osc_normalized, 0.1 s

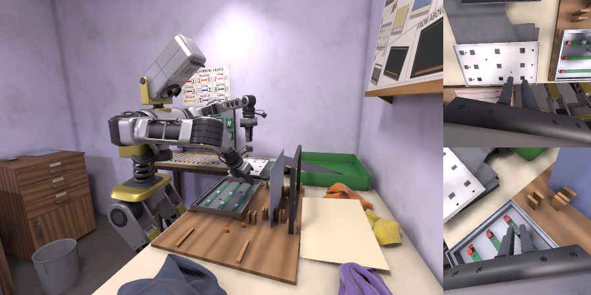R 398 115 56, 36 50 -79, 81 -59 0, 13. L 359 360 203, 0 0 -100, -36 -93 0, 18. Base. Camera 550 -805 401, -28 94 -20, 96 28 -4

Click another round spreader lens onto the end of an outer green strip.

[0.001, -0.003, -0.040, 0.000, 0.000, 0.000, 1.00, 0.000, 0.000, 0.000, 0.000, 0.000, 0.000, 0.67, 0.000, 0.000, 0.000]
